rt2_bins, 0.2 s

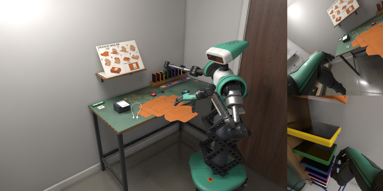R 393 -833 1019, -64 -60 -48, 69 -73 -1, 1, tips 18 36 106, 19 59 107, 6 46 62, -10 43 56, -22 42 51. L 370 342 1124, 24 -13 -96, -84 46 -27, 96, tips 15 12 123, 21 -106 124, 4 -106 125, -13 -107 122, -28 -104 102. Base. Camera 552 1536 1763, 6 -91 -42, -100 -5 -4

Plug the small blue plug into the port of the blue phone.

0 128 128 126 128 128 128 255 128 131 126 129 126 126 128 128 128 128 128 128 128 128 128 128 128 128 128 128 128 0 128 128 128 128 128 128 128 128 128 128 128 128 128 128 128 128 128 128
